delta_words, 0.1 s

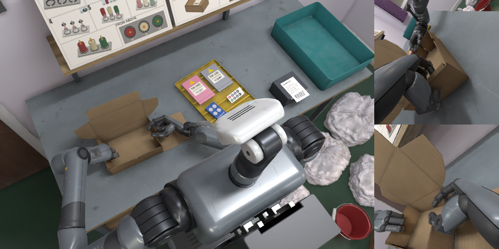R -116 1123 518, -87 16 -47, -46 9 88, 6, tips 21 33 118, 25 65 123, 6 45 63, -14 43 56. L -294 1149 412, -4 97 25, -89 8 -46, 9, tips 16 -29 108, 25 -57 106, 6 -53 69, -14 -43 55. Base. Camera 1189, 2 90 44, 100 -3 0

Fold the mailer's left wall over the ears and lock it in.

R left 1 down 7 near 1 tipnear 1 tipright 1 open 4t497497501i500501500m500500500r500500500 L left 1 down 8 away 1 tipaway 2 tipright 4 close 9t504484493i500507497m500503499r500501502
